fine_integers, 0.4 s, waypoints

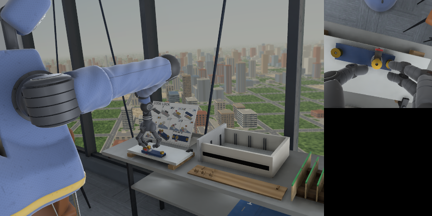R 776 255 75, -1 0 -100, -31 95 1, 45, tips 0 -34 158, 15 34 160, -15 34 160. Base. Camera -163 -959 684, 64 73 -23, 74 -67 -8
77556,25550,7456,4841,-30941,-87,4546,0,-3435,15817,1517,3352,15963,-1517,3370,15995,0,0,0

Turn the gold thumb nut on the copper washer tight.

77687,25494,7333,4838,-30946,-64,4536,0,-3458,15819,1517,3388,15957,-1517,3377,15986,7,-11,2
